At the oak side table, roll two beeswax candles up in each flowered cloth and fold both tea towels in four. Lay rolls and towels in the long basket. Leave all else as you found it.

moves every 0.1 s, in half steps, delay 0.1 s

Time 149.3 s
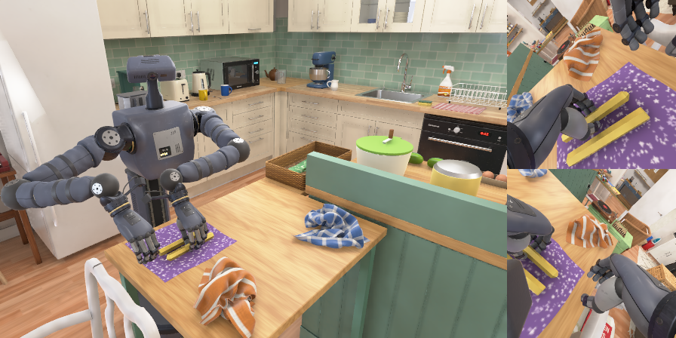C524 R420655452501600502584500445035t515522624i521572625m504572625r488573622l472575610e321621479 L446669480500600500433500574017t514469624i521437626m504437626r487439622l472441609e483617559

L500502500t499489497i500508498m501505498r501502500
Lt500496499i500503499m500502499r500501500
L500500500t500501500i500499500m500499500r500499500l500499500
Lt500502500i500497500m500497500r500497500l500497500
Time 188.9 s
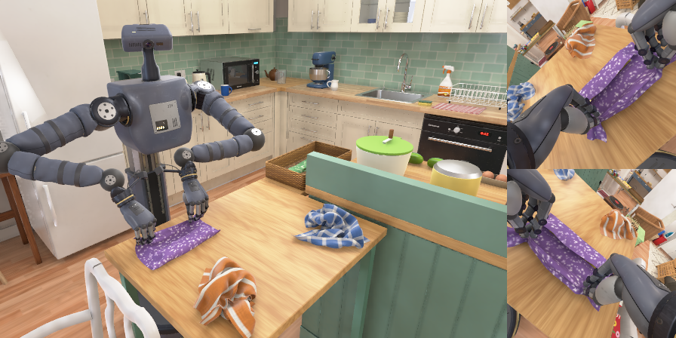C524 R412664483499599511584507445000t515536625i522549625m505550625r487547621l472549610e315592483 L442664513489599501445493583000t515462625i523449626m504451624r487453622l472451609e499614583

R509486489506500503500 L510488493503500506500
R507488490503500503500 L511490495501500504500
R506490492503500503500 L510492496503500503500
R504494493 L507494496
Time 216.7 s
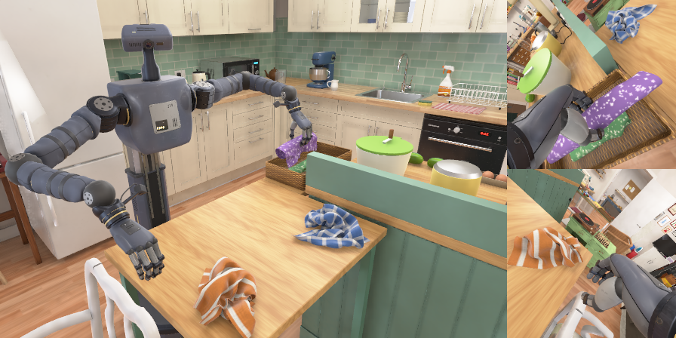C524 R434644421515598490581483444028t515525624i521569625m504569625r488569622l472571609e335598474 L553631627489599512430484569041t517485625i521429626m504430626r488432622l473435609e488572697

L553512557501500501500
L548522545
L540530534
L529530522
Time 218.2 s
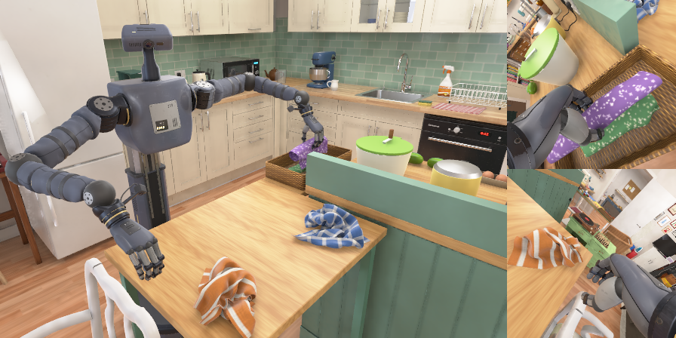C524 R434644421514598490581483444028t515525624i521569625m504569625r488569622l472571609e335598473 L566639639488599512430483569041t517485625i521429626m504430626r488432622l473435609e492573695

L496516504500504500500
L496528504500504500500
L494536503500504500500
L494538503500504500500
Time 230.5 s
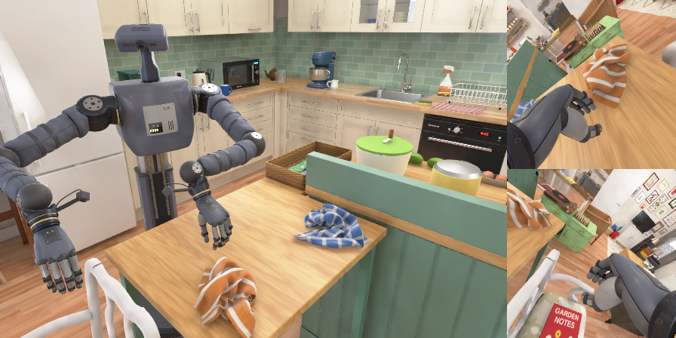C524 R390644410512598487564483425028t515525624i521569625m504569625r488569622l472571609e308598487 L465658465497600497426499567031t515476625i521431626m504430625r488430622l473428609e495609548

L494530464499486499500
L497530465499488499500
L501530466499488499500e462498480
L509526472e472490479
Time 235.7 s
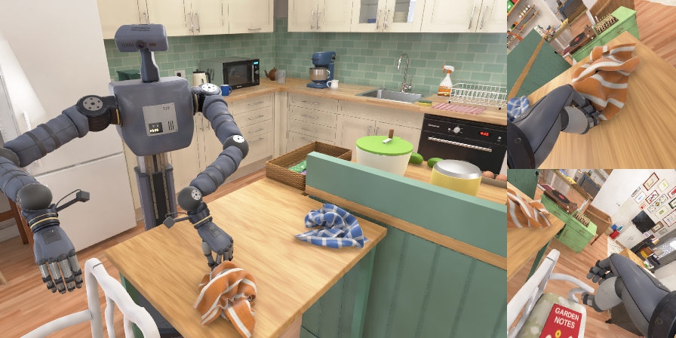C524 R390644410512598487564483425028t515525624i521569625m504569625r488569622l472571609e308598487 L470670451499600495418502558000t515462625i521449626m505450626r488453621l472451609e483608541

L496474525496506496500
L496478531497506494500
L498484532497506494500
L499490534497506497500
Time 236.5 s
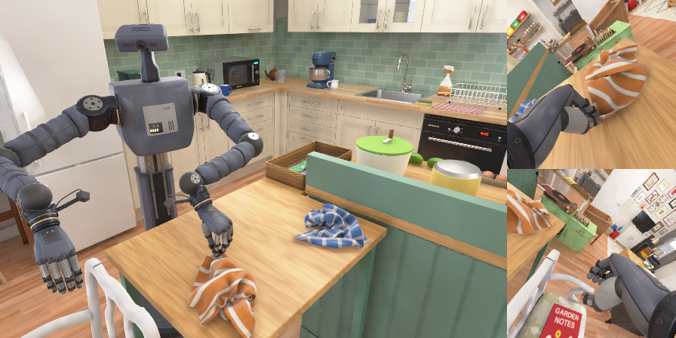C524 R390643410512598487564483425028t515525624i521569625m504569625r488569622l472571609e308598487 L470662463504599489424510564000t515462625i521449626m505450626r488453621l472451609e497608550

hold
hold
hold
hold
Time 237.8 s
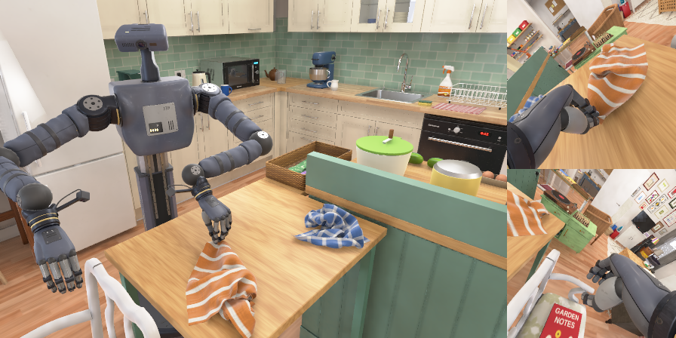C524 R390644410512598487564483425028t515525624i521569625m504569625r488569622l472571609e308598487 L468662480506599487429514569000t515462625i521449626m505450626r488453621l472451609e506610559

L505502558497506497500
L508502558497506497500
L511504556499506496500
L513504554499506496500
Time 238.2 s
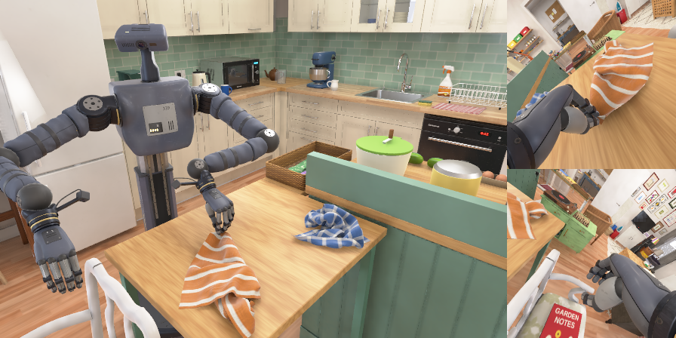C524 R390643410512598487564483425028t515525624i521569625m504569625r488569622l472571609e308598487 L469662493508598484432517571000t515462625i521449626m505450626r488453621l472451609e513610567

L514504550497506497500e526494539
L514504544e523492536
L512502533499502499500e516496529
L509502524499502499500e512498522
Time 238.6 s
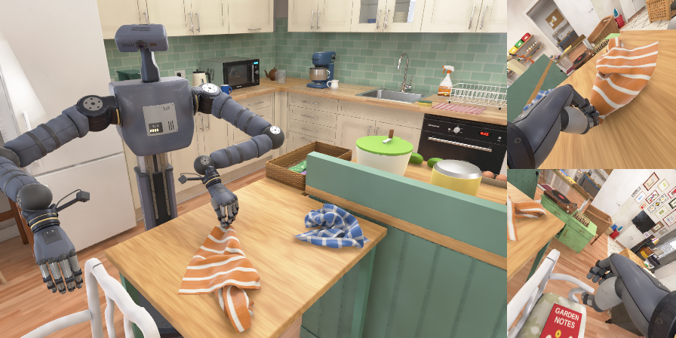C524 R390643410512598487564482425028t515525624i521569625m504569625r488569622l472571609e308598487 L473663504509598482436520574000t514462625i521449626m505450626r488453621l472451609e519609577

L504502513
hold
hold
hold
hold
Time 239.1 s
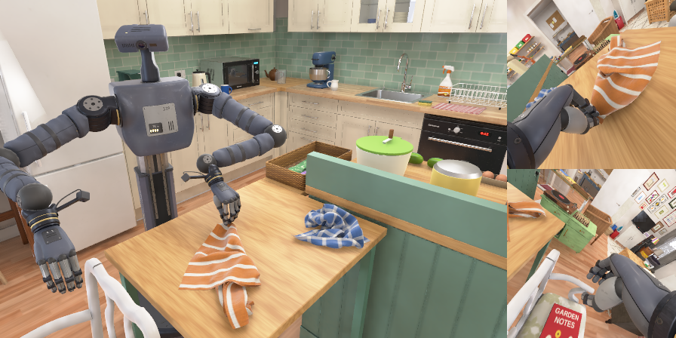C524 R390644410512598487564483425028t515525624i521569625m504569625r488569622l472571609e308598487 L474664507510598481436521574000t514462625i521449626m505450626r488453621l472451609e520609579

R514504509501494501500
R529508519504486502500
R547512530506478503500
R560516534507472504500
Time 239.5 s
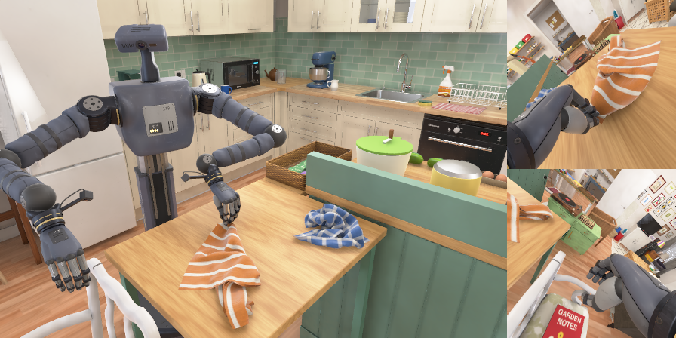C524 R396645414511599491571485432028t515525624i521569625m504569625r488569622l472571609e311600485 L473663507510598481436521574000t514462625i521449626m505450626r488453621l472451609e520609579

R565518537507470504500
R565518537507470504500
R565520534506470503500
R567520533506470503500
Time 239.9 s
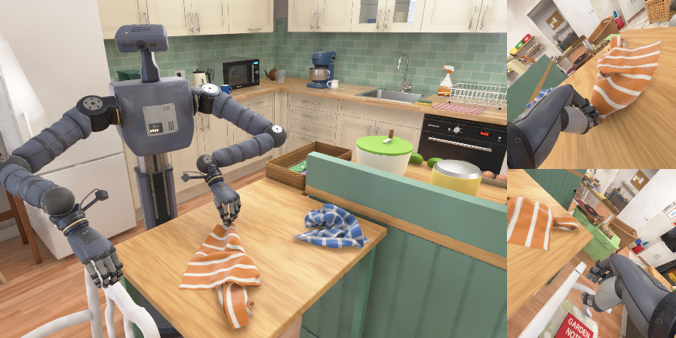C524 R411650422510600498586491449028t515525624i521569625m504569625r488569622l472571609e321604481 L474663507510598481436521574000t514462625i521449626m505450626r488453621l472451609e520609579

R567520533504470504500
R568518532503470503500
R570520530503470503500e561508486
R570520530501470504500
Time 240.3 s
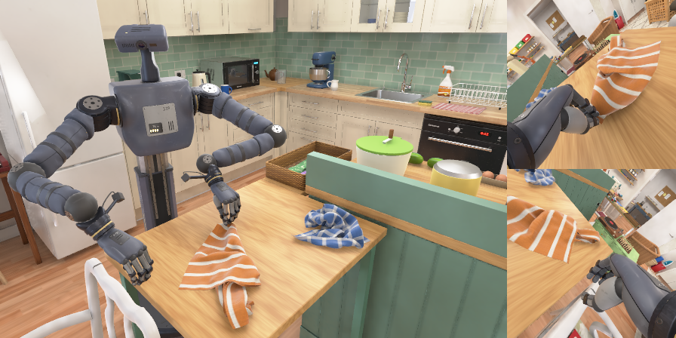C524 R424653428507600502595494468028t515525624i521569625m504569625r488569622l472571609e331607479 L474663507510598481436521574000t514462625i521449626m505450626r488453621l472451609e520609579

R570520528501470504500
R569524526501470504500
R567528525500472503500
R563534523501474501500
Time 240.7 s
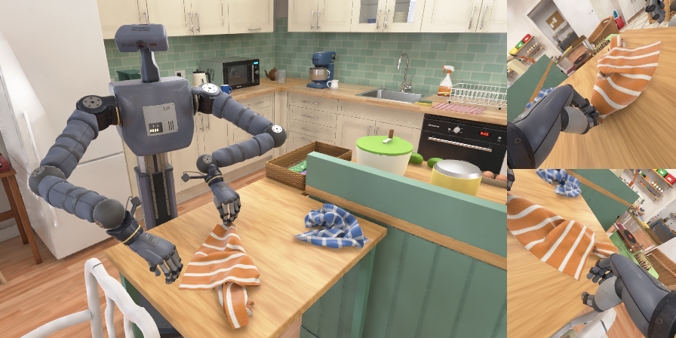C524 R440659434503600505600498491028t515525624i521569625m504569625r488569622l472571609e347609476 L474664507510598481436521574000t514462625i521449626m505450626r488453621l472451609e520609579

R556538519501476501500
R545538513499482501500
R531534509499488501500
R520526506500492500500
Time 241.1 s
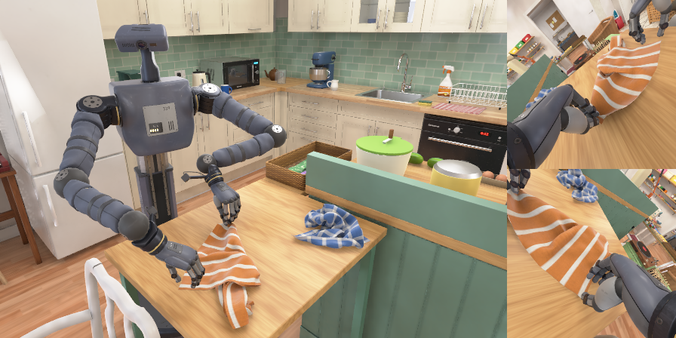C524 R452668438500600506600499508028t515525624i521569625m504569625r488569622l472571609e366612478 L474664507510598481436521574000t514462625i521449626m505450626r488453621l472451609e520609579

R508514503
R501504501
hold
hold
R500502500
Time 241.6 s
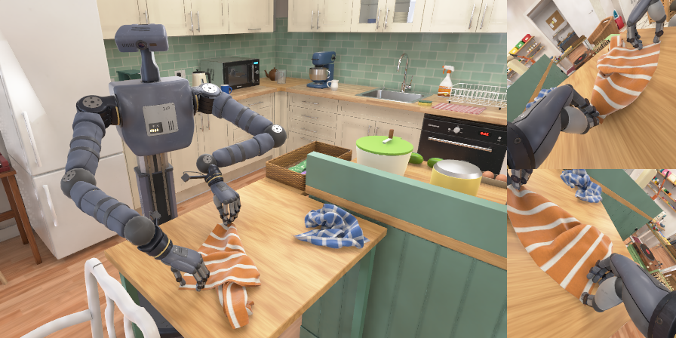C524 R453670438501600506600499510028t515525624i521569625m504569625r488569622l472571609e368612478 L474664507510598481436521574000t514462625i521449626m505450626r488453621l472451609e520609579

R500504500
R500504500
R500506500
R499506501
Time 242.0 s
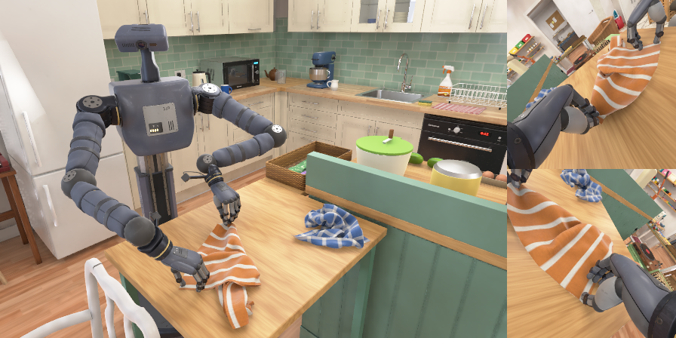C524 R453670438501600506600499510028t515525624i521569625m504568625r488569622l472571609e368613479 L474663507510598481436521574000t514462625i521449626m505450626r488453621l472451609e520609579

R499506501
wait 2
R500508500
Rt500500501
hold
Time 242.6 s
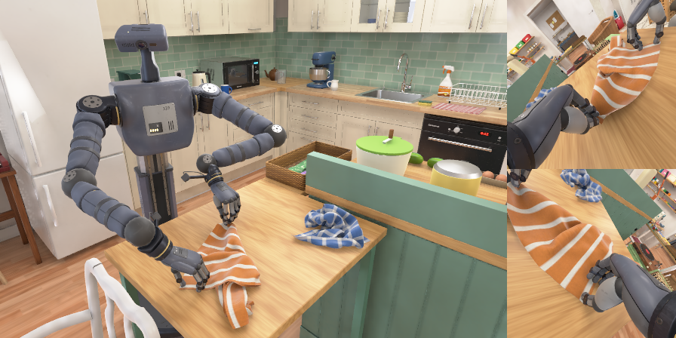C524 R453670438501600505600499509028t515525624i521569625m504568625r488569622l472571609e368613479 L473663507510598481436521574000t514462625i521449626m505450626r488453621l472451609e520609579

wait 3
Rt500506500i500495500m500495500r500495500l500495500
R501508501
Rt500507499i500495500m500495500r500495500l500495500
R504508502t500507499i500495500m500495500r500495500l500495500
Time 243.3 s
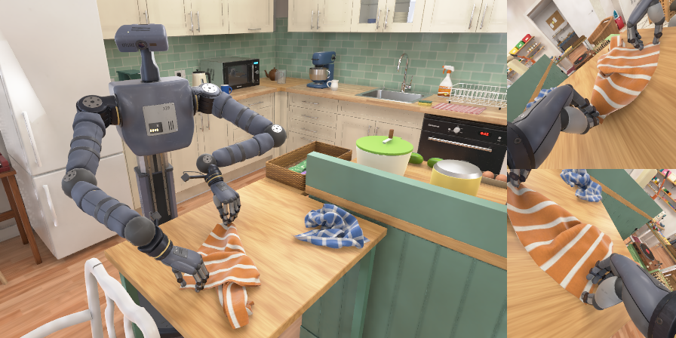C524 R453670438501600505600499509021t515528625i521564625m504564625r488565622l472566609e369613479 L473663507510598481436521574000t514462625i521449626m505450626r488453621l472451609e520609579

R504508502i500495500m500495500r500495500l500495500
R504508502t500504500i500495500m500495500r500495500l500495500
R504506502t500504500i500495500m500496500r500495500l501495500
Rt500504500i500495500m500496500r500495500l501495500
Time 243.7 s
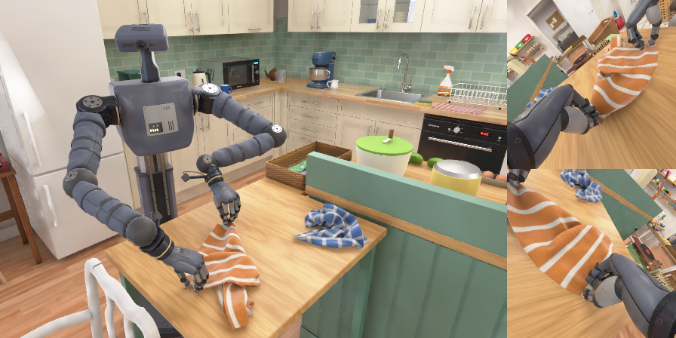C524 R454671438501600505600499510010t515533624i521559626m504559625r488559622l472561609e369613479 L474663507510598481436521574000t514462625i521449626m505450626r488453621l472451609e520609579

R503506500t500505500i500494500m500496500r500495500l500495500
R504506502t500505500i500494500m500496501r500495500l500495500
Rt499505500i500494499m500496500r500495500l500495500
R503508500t500506499i500493498m500495500r500494500l500495500
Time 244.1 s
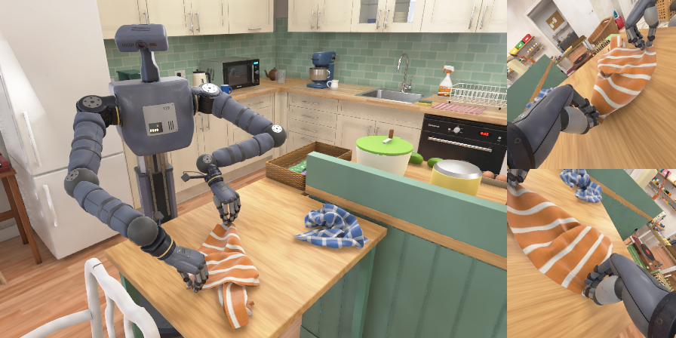C524 R455670439501600506600499510001t515537625i521554626m504553625r488553622l472555609e370613479 L473663507510598481436521574000t514462625i521449626m505450626r488453621l472451609e520609579

Rt500505500m500495500l500496500
R500508500t500504499i499497499m500499500
Rt501515495i498491497m500498498
Rt502526489i498485494m500495496
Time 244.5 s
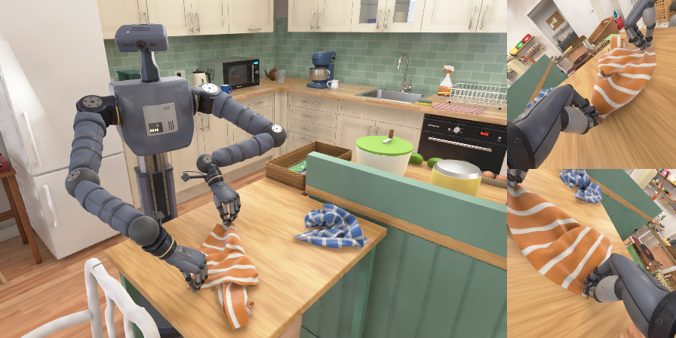C524 R456670439501600505600499510000t515538626i522552626m504550626r488547622l472549609e371612479 L474663507510598481436521574000t514462625i521449626m505450626r488453621l472451609e520609579

Rt504533485i498481492m501492496
hold
hold
hold
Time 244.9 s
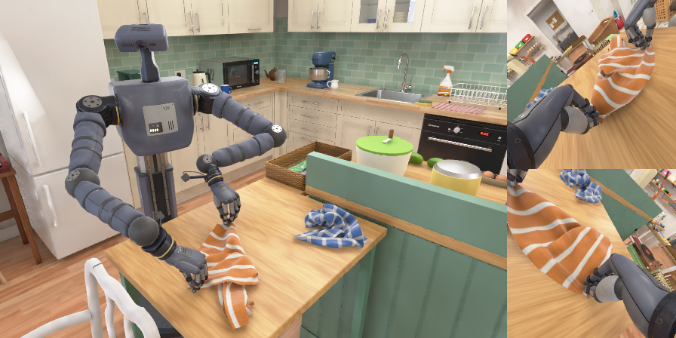C524 R456670439501600505600499509000t514540625i521551626m505550625r488547622l472549609e371612479 L473663507510598481436521574000t514462625i521449626m505450626r488453621l472451609e520609579

R500492503502500496500 L507490499501494501500
R500474503502500490500 L514476498503488503500
R499452501501502483500 L521458496503486503500
R498436504502502479500 L524446496503486503500
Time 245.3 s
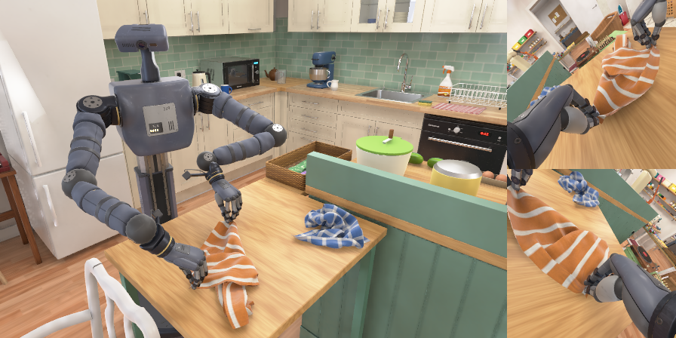C524 R456667439506600506599494509000t514540625i521551626m505551625r488547622l472549609e368613479 L476660506509598483432519571000t515462625i521449626m505450626r488453621l472451609e520609578

R496428504502504479500 L527440497500492500500
R496430504501506480500 L527440497497498497500e517462506
R496432504501508480500 L526440495495502494500
R494432503501510480500 L523440495492504491500
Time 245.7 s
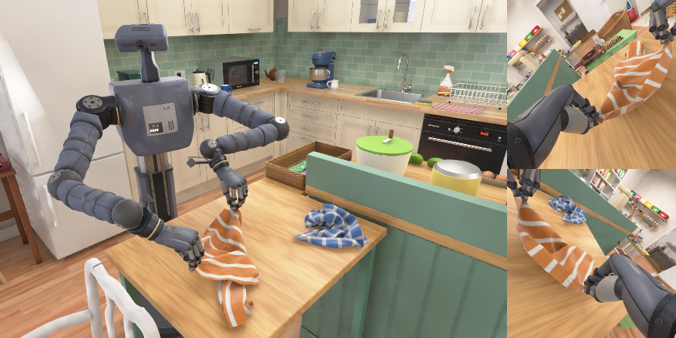C524 R456651440522597505597478506000t514540625i521551626m505550625r488547622l472549609e359613478 L482647505511598482429520567000t515462625i521449626m505450626r488453621l472451609e523602579

R493432504502512482500e458492496 L521440496489508488500
R490432507502514482500e458490496 L521442496488510487500
R490436507502514484500e460492499 L519446496485512487500
R493446507502514487500e466492499 L513452496485514487500
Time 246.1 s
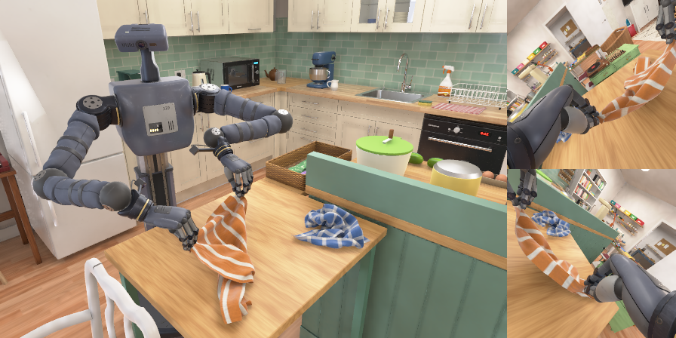C524 R454634441537593503593463495000t514540625i521551626m505550625r488547622l472549609e347611477 L487632504518594471436534569000t514462625i521449626m505450626r488453621l472451609e527594584

R496458504499512490500 L509466497489512488500
R494470503499510493500 L507478499492508491500
R497486503 L503490500
L500498500499502499500
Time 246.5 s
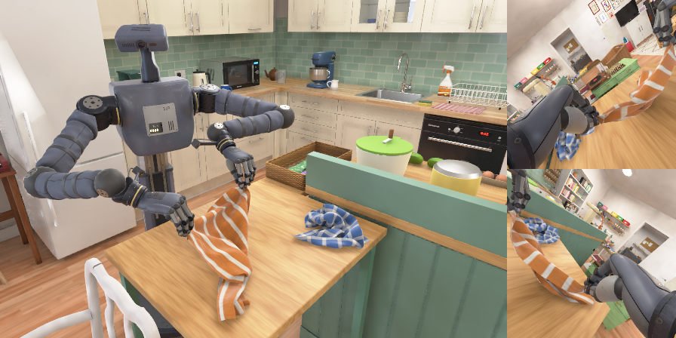C524 R454627442542591499590458488000t514540625i521551626m505550625r488547622l472549609e342610477 L489626503522591464444542571000t514462625i521449626m505450626r488453621l472451609e529592587

Rt504531485
R500500500
hold
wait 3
R501484499500502497500 L506484497497502497500
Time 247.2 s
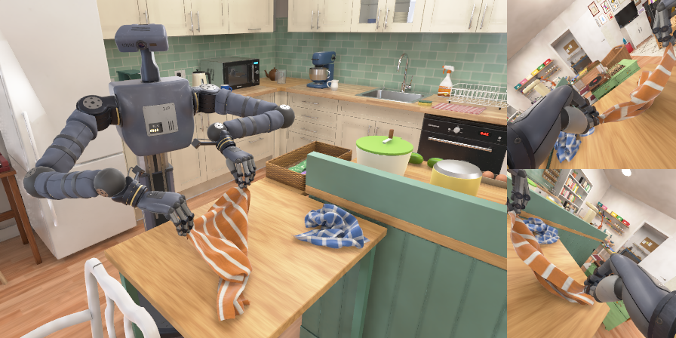C524 R454627442542591500590458488000t514540625i521551626m505550625r488547622l472549609e342610477 L489626503522590464444542571000t514462625i521449626m505450626r488453621l472451609e529592587

R503466497499504493500 L513466496493504496500
R504448496498504489500 L520448495492506494500e509470521
R504434496498506486500 L524434494490506493500e512460524
R504428493498508486500 L524428491489508491500
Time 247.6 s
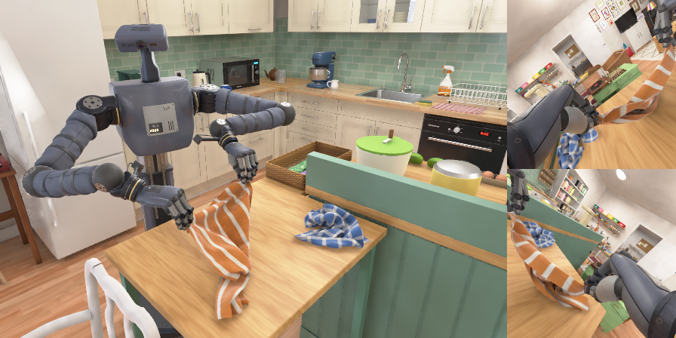C524 R455618441548588497587452486000t514540625i521551626m505550625r488547622l472549609e342608476 L492617501524588458448548571000t514462625i521449626m505450626r488453621l472451609e531586591

R506428492499508487500 L526428489489508491500
R507426493499506487500 L527430488487506493500
R507428493498506486500 L529430490487506493500
R509430492498508486500 L529428490490506493500e505470526
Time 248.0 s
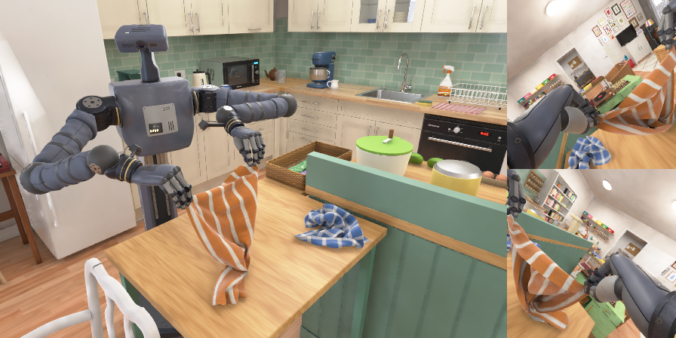C524 R456602439556583493581444483000t514540625i521551626m505550625r488547622l472549609e343604475 L498601498527582449455557569000t514462625i521449626m505450626r488453621l472451609e532580598

R509428492498508489500 L524430488492506494500e505470520
R510428493496508490500e507488496 L526432487489504494500e502476517
R512430492496508490500e516476491 L527432485489504494500
R513430490498508489500e517470489 L529430484490504495500
